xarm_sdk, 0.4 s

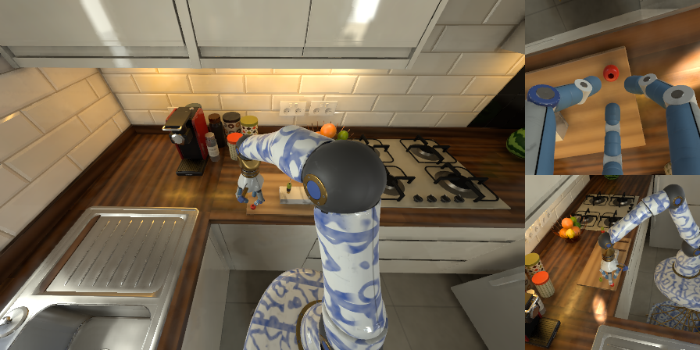R 414 277 984, 0 0 -100, 59 81 0, 29, tips 0 -22 147, 20 12 147, -20 11 147. Base. Camera 19 165 1547, 68 12 -72, 18 -98 0
arm.set_servo_cartesian([414.0, 276.6, 984.4, -180.0, -0.1, 144.2])
arm.set_gripper_position(175)
arm.move_thumb(0.0, -22.4, 146.7)
arm.move_index(19.7, 11.6, 146.6)
arm.move_middle(-19.6, 11.5, 146.8)
base.move(0.0, 0.0, 0.0)

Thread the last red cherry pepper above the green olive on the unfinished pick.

arm.set_servo_cartesian([413.1, 276.0, 970.2, -180.0, -0.1, 144.2])
arm.set_gripper_position(174)
arm.move_thumb(0.0, -21.6, 146.7)
arm.move_index(19.0, 11.0, 146.5)
arm.move_middle(-18.9, 11.0, 146.8)
base.move(0.1, 0.0, 0.0)
